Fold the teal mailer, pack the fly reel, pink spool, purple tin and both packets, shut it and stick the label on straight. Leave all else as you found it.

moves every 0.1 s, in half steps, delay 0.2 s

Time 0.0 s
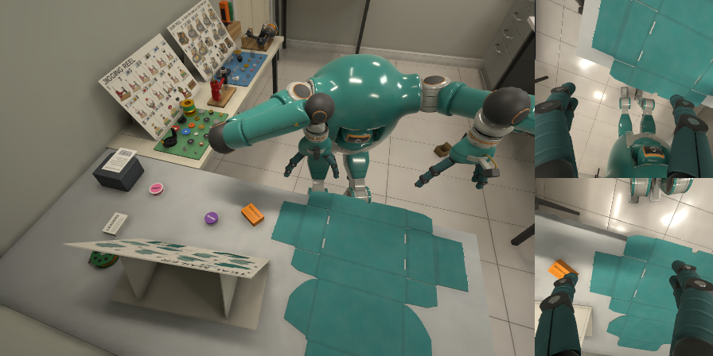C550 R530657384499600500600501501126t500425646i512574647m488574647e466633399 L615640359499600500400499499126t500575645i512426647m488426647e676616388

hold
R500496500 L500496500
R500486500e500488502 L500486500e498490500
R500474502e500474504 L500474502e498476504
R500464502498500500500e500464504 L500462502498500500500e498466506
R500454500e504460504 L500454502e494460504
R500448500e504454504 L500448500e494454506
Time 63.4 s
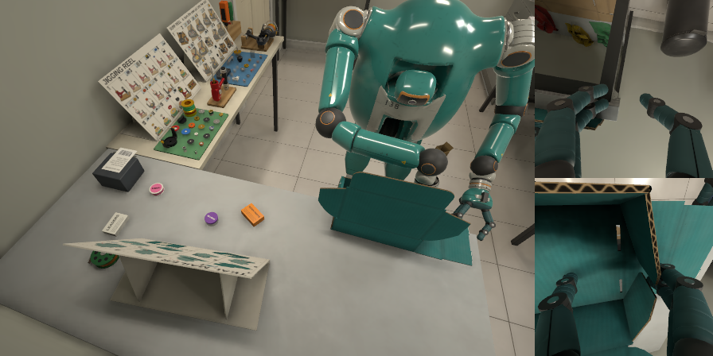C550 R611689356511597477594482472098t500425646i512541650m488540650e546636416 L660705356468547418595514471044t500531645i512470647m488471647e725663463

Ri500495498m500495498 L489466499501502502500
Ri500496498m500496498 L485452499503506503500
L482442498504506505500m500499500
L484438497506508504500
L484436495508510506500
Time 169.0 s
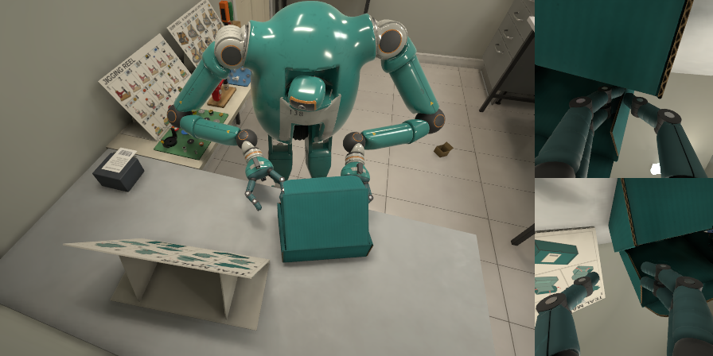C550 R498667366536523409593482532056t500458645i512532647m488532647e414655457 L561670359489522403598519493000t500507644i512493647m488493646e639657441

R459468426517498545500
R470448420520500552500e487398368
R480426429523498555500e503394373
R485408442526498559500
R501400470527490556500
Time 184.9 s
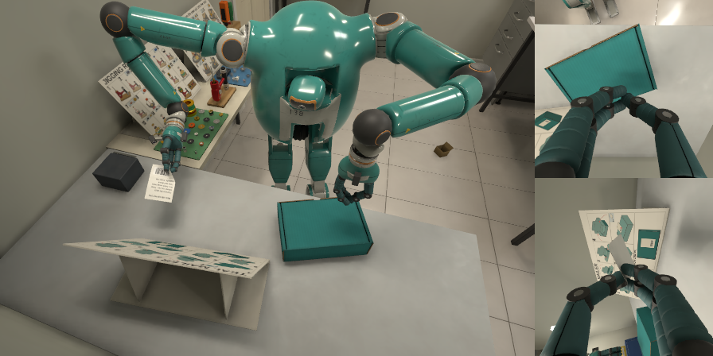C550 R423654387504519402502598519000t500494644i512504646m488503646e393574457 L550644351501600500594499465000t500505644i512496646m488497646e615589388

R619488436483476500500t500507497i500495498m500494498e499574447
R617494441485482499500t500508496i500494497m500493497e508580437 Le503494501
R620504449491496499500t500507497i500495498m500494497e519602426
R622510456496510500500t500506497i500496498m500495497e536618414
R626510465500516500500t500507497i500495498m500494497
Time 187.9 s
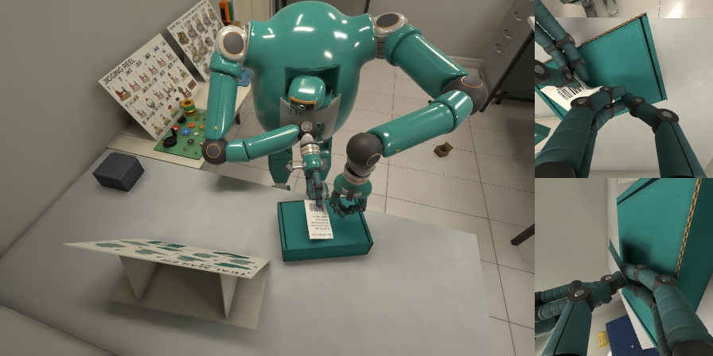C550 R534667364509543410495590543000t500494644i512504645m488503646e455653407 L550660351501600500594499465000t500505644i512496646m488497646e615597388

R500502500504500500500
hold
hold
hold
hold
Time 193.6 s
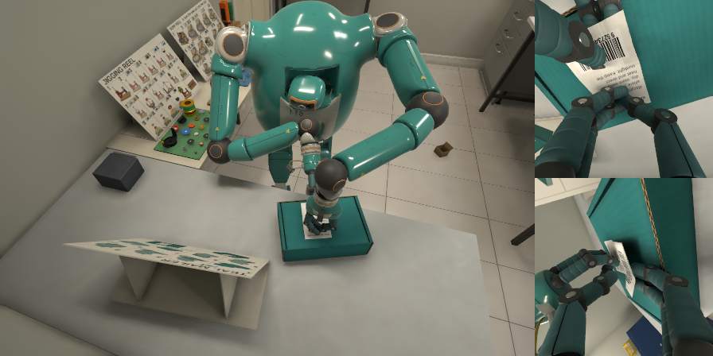C550 R534669364508555417528579554016t500483645i512516646m488516646e458659413 L533672345500600500594500465000t500502643i512498644m488499645e596604385

R497498520498480524500
R497498520498476524500m500501500
R496498518500474522500
R495498521499472515500
R491498522500470511500i500498499
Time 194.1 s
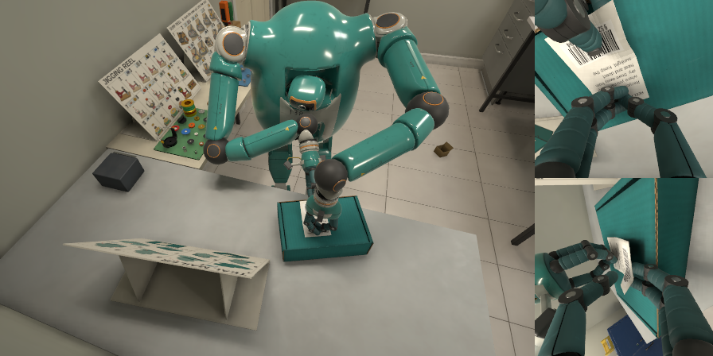C550 R533668368510554416504584554015t500483645i512517647m488515647e455655409 L533672345500600500594500465000t500502643i512498644m488499645e596604385

R489496521498472505500
R490496519499476503500
R494498513
R498500505502496499500
hold
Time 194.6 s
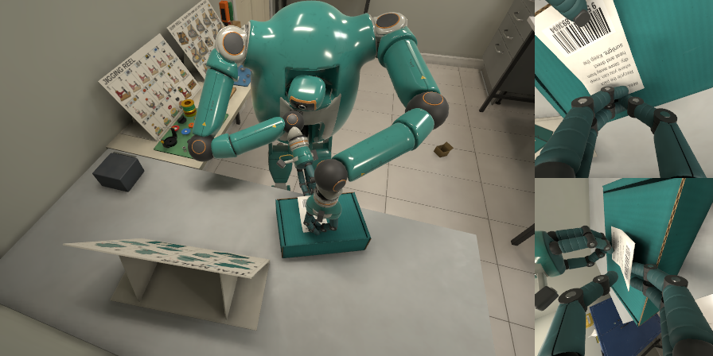C550 R531668373526554420483584551016t500483645i512516647m488516647e444650408 L533672345500600500594500465000t500501643i512498644m488499645e596604385

hold
R500500504500496500500 Lt500485491
R498500507500492500500i500499499
R495500508500488500500
R494500507500488500500
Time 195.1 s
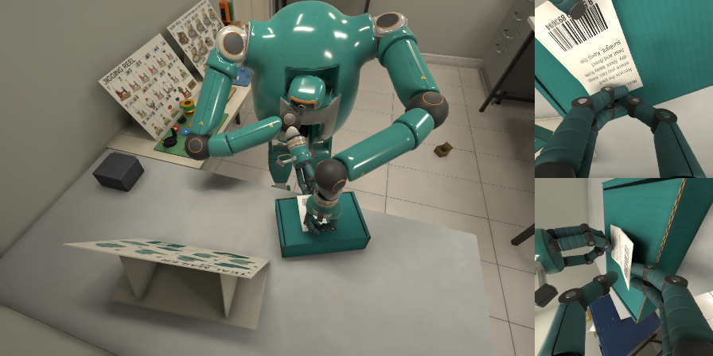C550 R531668373528554421482584551015t500483645i512516647m488516647e442649408 L533672345500600500594500465000t500501643i512498644m488499645e596604385

R497500503500492500500
hold
Ri500501500
hold
L504504500
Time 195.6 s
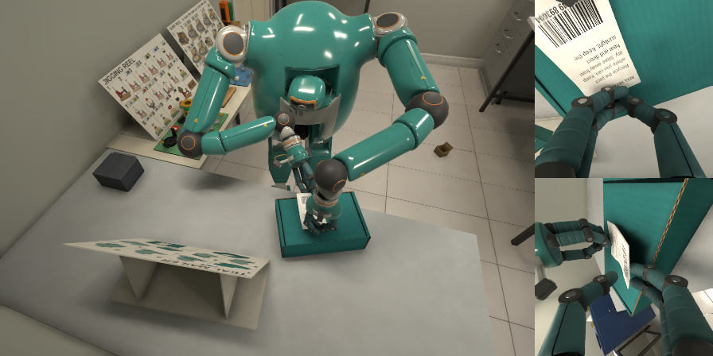C550 R530668375534554423478584550015t500483645i512515646m488516647e437647409 L533672345500600500594500465000t500501643i512498644m488499645e596604385

Ri500501501 L504494500t500490495i500507497m500509496
L504480499t500497498i500502499m500503498
R500496496500502500500 L502468499t500503501i500497502m500499501
R500494494500504500500 L500468500i500497501m500499500
R502496489500508500500 L500480500m500499500
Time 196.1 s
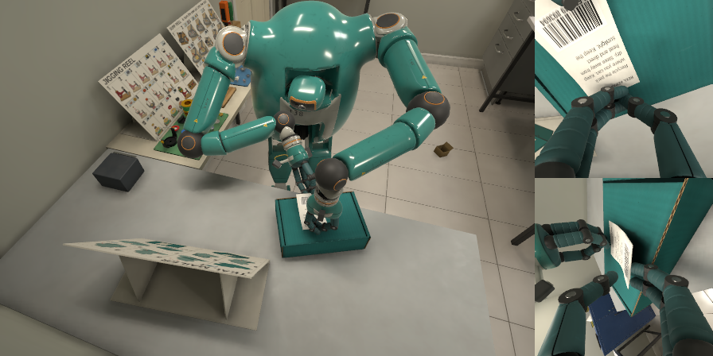C550 R530668375534554423478584550016t500483645i512516647m488516647e437647409 L533670345500600500594500465000t500502643i512497645m488498645e596603385

R505498485500512500500 L499488503t500501500i500499500
R504500483500514500500 L495496510500498500500
R505502485500514500500 L490498519500496500500
R503506486500510500500i500499500 L491500521
R502508489500508500500 L491500516500498500500
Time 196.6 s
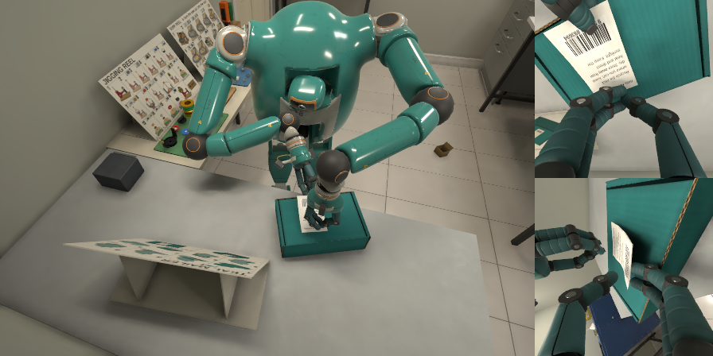C550 R531667372528554421482584551016t500483645i512516647m488516647e442648407 L533665346500600500594500465000t500504644i512495646m488497646e597600385

L495500508
Ri500500499
hold
Li500501500
Lt500501500
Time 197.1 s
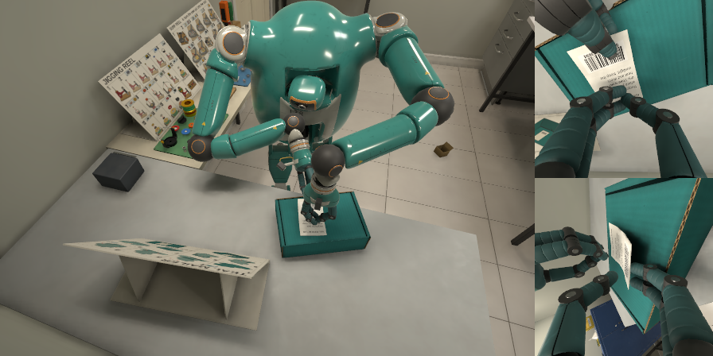C550 R531668369523554419485584552015t500483645i512516647m488516647e445649407 L531665349500600500594500467000t500505644i512495646m488497646e597600385

hold
R500500500500496500500
R500500500500492500500i500500501
R498500501500492500500
R498500501500492500500
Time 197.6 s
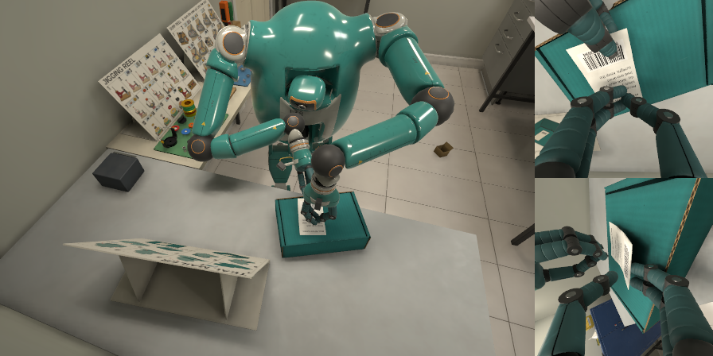C550 R532668369524554419485584552015t500483645i512516646m488516647e444649407 L531665349500600500594500467000t500505644i512496646m488497646e597600385

R500500500500492500500
R500500500500494500500
R498500501500496500500
hold
hold
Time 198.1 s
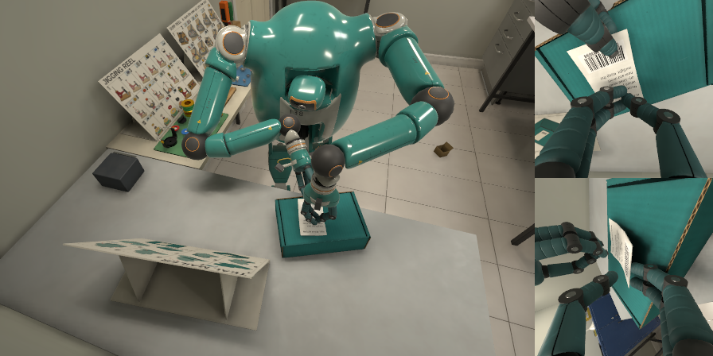C550 R531668370530554421481584551016t500483645i512516647m488516647e440647407 L531665349500600500594500467000t500505644i512496646m488497646e597600385

hold
R500500500500496500500
R500498500500490500500
R498498501500488500500
R498498501500490500500i500500499
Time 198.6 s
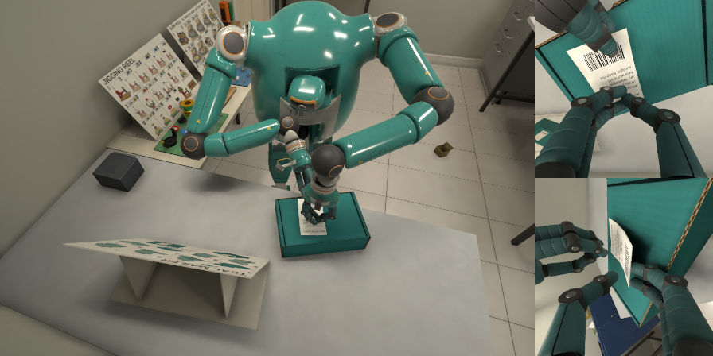C550 R531668370531554422480584550016t500483645i512516647m488516647e439646407 L531665349500600500594500467000t500505644i512496646m488497646e597600385

R500498500500490500500
R500498500500490500500
hold
R500498500500498500500
hold
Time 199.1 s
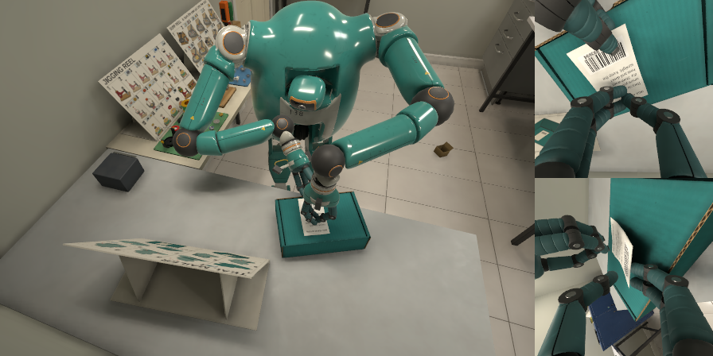C550 R531667370539554425475584548015t500483645i512516646m488516647e434642407 L531665349500600500594500467000t500505644i512496646m488497646e597600385

R500500500i500501501
hold
hold
hold
R500502500
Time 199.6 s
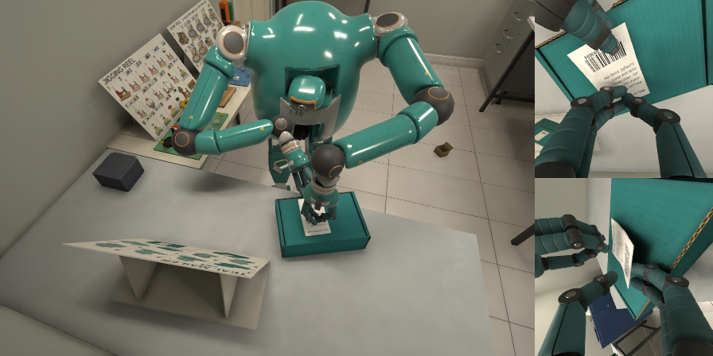C550 R531667370539554426475584548016t500483645i512517647m488516647e434642407 L531665349500600500594500467000t500505644i512496646m488497646e597600385

Ri500499500
hold
hold
hold
R504500500500502500500
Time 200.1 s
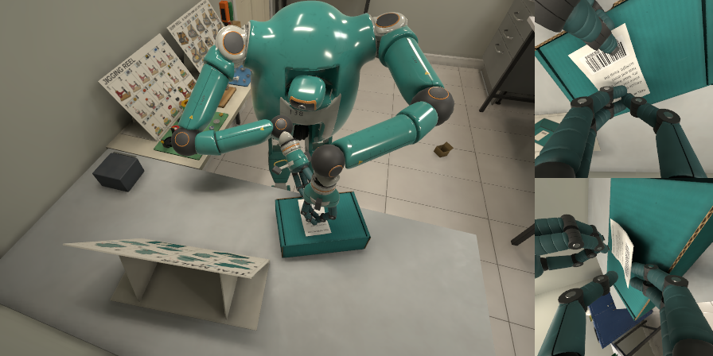C550 R531667370539554426475584548016t500483645i512516647m488516647e434642407 L531665349500600500594500467000t500505644i512496646m488497646e597600385

R507502502500504500500
R507502502500506500500
R504502500500508500500
R504502499 Lm500499501
hold
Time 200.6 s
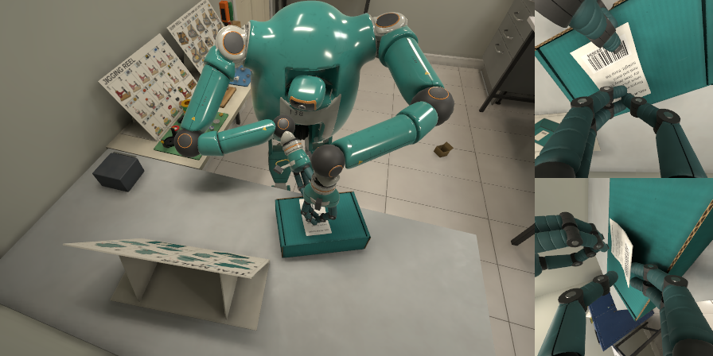C550 R532668370538554425476584548016t500483645i512516647m488516647e436644407 L531665349500600500594500467000t500505644i512496646m488497646e597600385

R500500500i500500499
Lm500499500
hold
hold
hold
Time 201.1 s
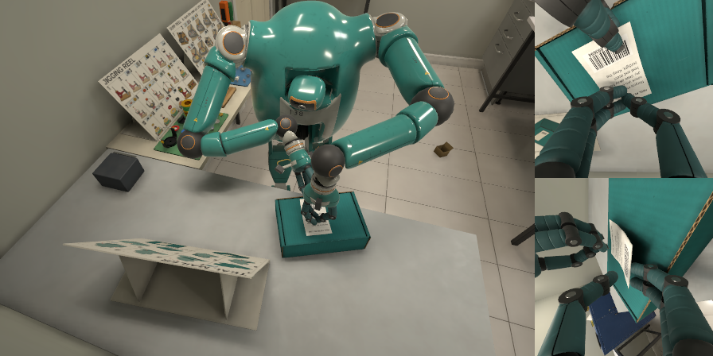C550 R533668370536554424477584549015t500483645i512516646m488516647e438645406 L531665349500600500594500467000t500505644i512496646m488497646e597600385

Ri500500501 L502508499
L506514500
L508522499
L508526499m500501500
L504530500e503510501
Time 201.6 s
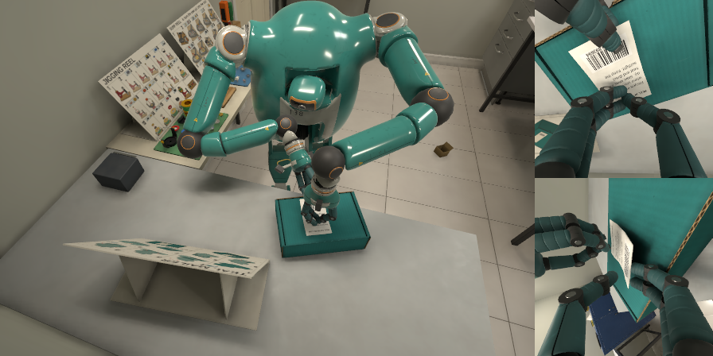C550 R533668370536554424477584549016t500483645i512516647m488516647e438645406 L531667349500600500594500467000t500505644i512496646m488496646e597601385

L503528501e500508500
L500520500
L503518501t500499500
Ri500499499 Lt500496499i500501500m500502500
L503518501502500499500t500488494i500507497m500508496
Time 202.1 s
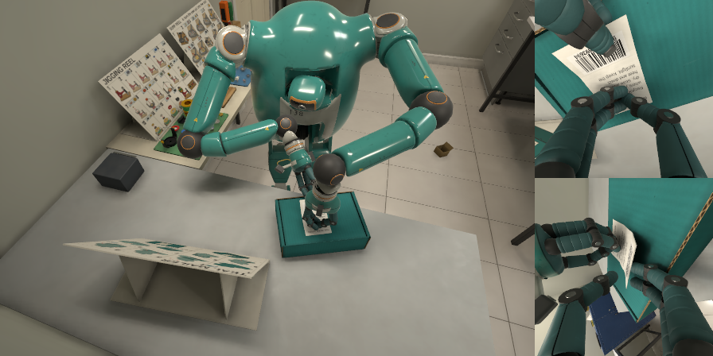C550 R533668370536554424477584549016t500483645i512517647m488516647e438645406 L532672349500600499594500467000t500506644i512497645m488498645e598604385

Lt500482490i500512494m500513493
hold
Ri500498499 Lt500483491m500513494
R501498502 Lt500484492
R500500506
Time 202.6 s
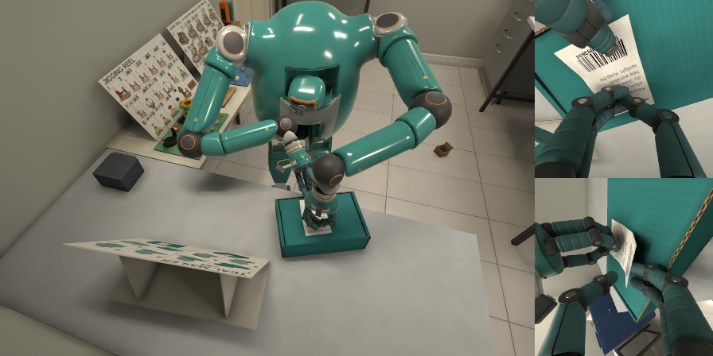C550 R533668370536554424477584549016t500483645i512517647m488516647e438645407 L532673349499600500594500467000t500502642i512499644m488499644e598604385

R500502511
R499502513502498499500
R499502515503496501500 L506516500
R499502520501496502500i500497498
R500500517500496500500i500497497
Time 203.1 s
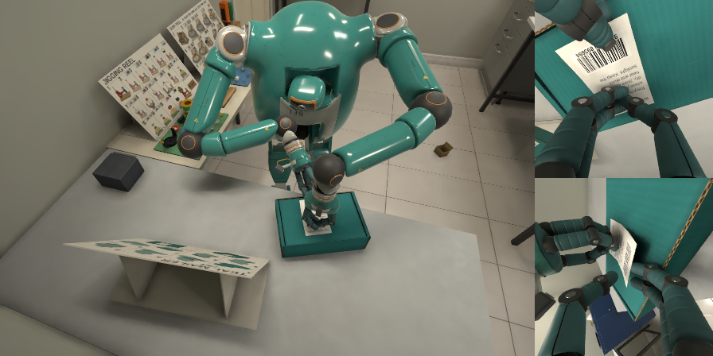C550 R533669371536554424477584549016t500483645i512517648m488516647e437645407 L532672349499600500594500467000t500502643i512499644m488499644e598604385

Ri500498498
Ri500501500
Ri500502501
hold
Ri500501501
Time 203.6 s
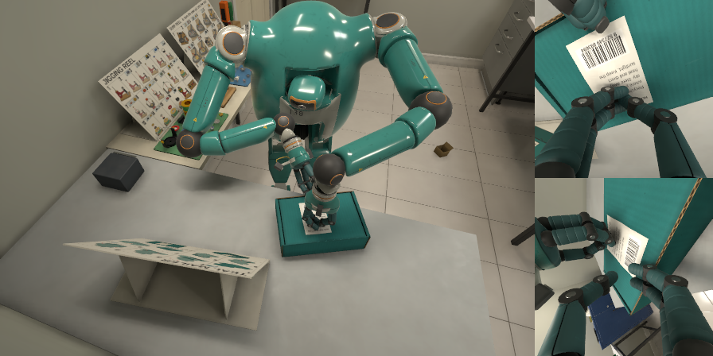C550 R532669374538554425475584548015t500483645i512514645m488516647e436645408 L532672349499600499594500467000t500501643i512498644m488499644e598604385

R500500496
hold
hold
hold
R478492498500496500500 L504514499
R456484497503490501500 L504512500
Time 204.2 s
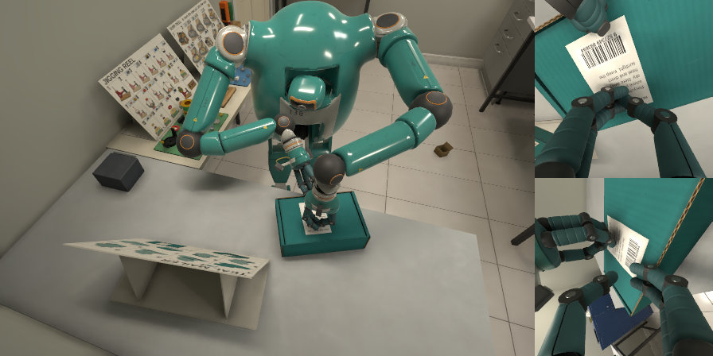C550 R533669374538554425475584548016t500483645i512516647m488516647e437645408 L532672349499600499594500467000t500501643i512498644m488499644e598604385

R439486491506482504500 L503510501
R430490486512476508500 L503508501502502499500
R428494478520482514500 L503506501
R432502472528490517500 L501504502
R441514469528494517500
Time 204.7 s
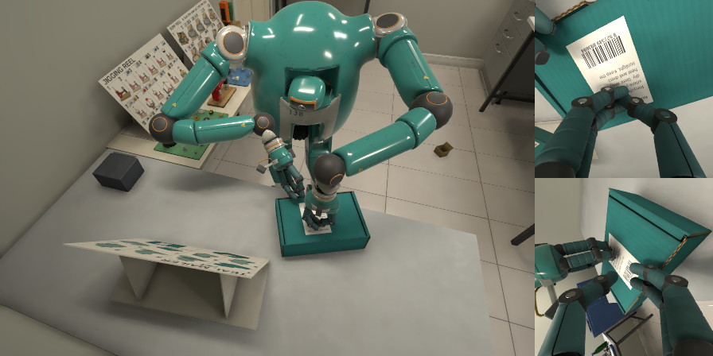C550 R518666372545561434465579549016t500483645i512516647m488516647e420631410 L532672349499600499594500466000t500501643i512498644m488499644e598604385

R453522473523496515500
R474526482
R491524488503500503500
R499516498503500501500
R500508500
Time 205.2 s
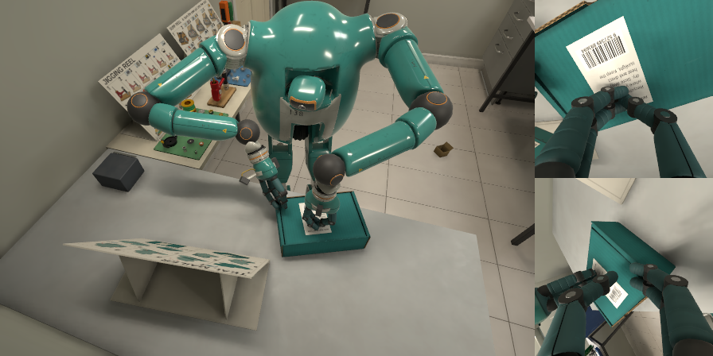C550 R507671366539576448454565561015t500483645i512516647m488516647e411613410 L532672349500600500594500466000t500501643i512498644m488499644e598604385

hold
Ri500503501m500503501
L501504502
Rm500504501 L499504515
Ri500504501 L497504531
L495504544
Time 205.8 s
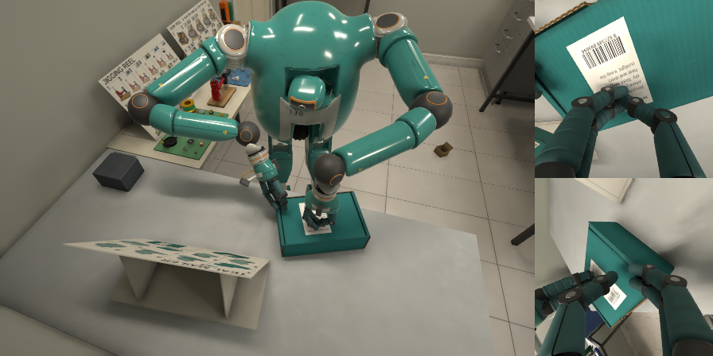C550 R507671366539577449454564561014t500483645i512514646m488514646e412613409 L532672349500600500594500466000t500501643i512498644m488499645e598604385

Rm500505501 L494504553
Ri500505501 L497504559
R500508500 L501504555
Rm500505501 L519504527
Ri500505502 L532502494
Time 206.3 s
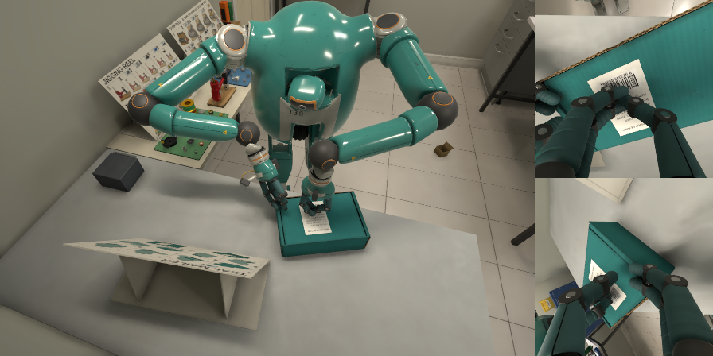C550 R507671366539577449454564561014t500483645i512515646m488515646e412613409 L531673362500600499594500466000t500501643i512498644m488499645e602605386

Rm500506502 L528502466
L514502448e493492498
Ri500506502 L507502440t500487493i500510496m500511495
L503502439t500494496i500504498m500505497
L487502449t500500499i500499500m500501500
